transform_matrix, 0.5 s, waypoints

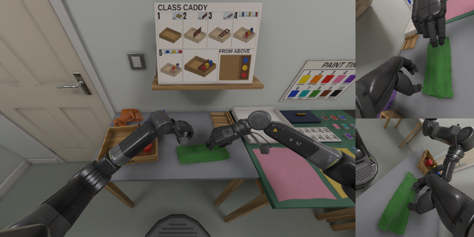R 420 -183 107, 20 7 -98, -15 99 4, 36, tips 15 21 125, 23 72 126, 6 72 125, -10 40 66, -21 39 59. L 470 -38 98, 4 -4 -100, -65 76 -6, 36, tips 15 -21 125, 23 -72 126, 6 -72 126, -10 -40 66, -21 -39 60. Base. Head 0 42. Camera 94 -2 611, 72 0 -70, 0 -100 0
right matrix: -0.969 -0.146 0.200 0.420 -0.135 0.988 0.070 -0.183 -0.208 0.041 -0.977 0.107; gripper: 0.036; thumb: 0.015 0.021 0.125; index: 0.023 0.072 0.126; middle: 0.006 0.072 0.125; ring: -0.010 0.040 0.066; little: -0.021 0.039 0.059
left matrix: -0.763 -0.645 0.036 0.470 -0.646 0.762 -0.043 -0.038 0.000 -0.056 -0.998 0.098; gripper: 0.036; thumb: 0.015 -0.021 0.125; index: 0.023 -0.072 0.126; middle: 0.006 -0.072 0.126; ring: -0.010 -0.040 0.066; little: -0.021 -0.039 0.060
base: 0.000 0.000 0.000
head: -0.001 0.732

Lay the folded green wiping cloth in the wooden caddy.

right matrix: -0.970 -0.138 0.198 0.413 -0.127 0.989 0.070 -0.148 -0.206 0.043 -0.978 0.054; gripper: 0.037; index: 0.023 0.073 0.126; little: -0.022 0.039 0.059
left matrix: -0.972 -0.217 -0.087 0.488 -0.214 0.976 -0.045 -0.111 0.095 -0.025 -0.995 0.067; ring: -0.010 -0.041 0.065; little: -0.022 -0.039 0.059
